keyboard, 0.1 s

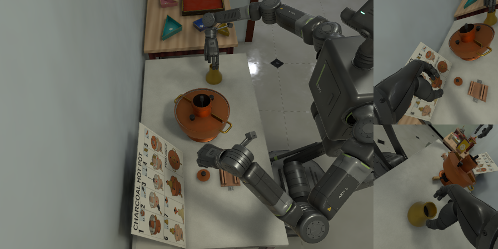R 83 1085 1153, 0 100 0, 4 0 -100, 66, tips 15 6 124, 24 87 125, 6 88 125, -10 40 66, -22 39 60. L 36 906 460, 4 100 9, 77 2 -64, 33, tips 15 -23 125, 23 -70 125, 6 -70 125, -10 -41 66, -21 -39 60. Base. Camera 1932, -5 82 57, 100 6 0

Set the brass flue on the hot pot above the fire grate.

R> x1 L> d1 r1 s5
